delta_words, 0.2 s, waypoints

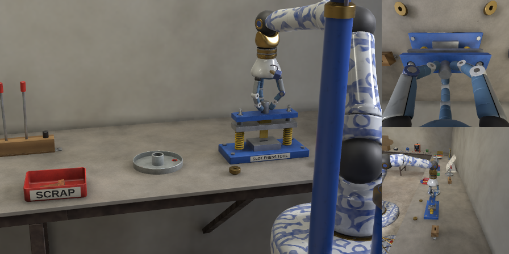R 228 494 1699, 1 100 0, -96 1 27, 22, tips 0 -19 147, 16 10 147, -17 10 148. Base. Camera 657, 0 32 95, 100 0 0

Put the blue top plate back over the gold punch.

R down 1 near 1 tipaway 0 open 4t500497500i503502500m497502499 B500500500
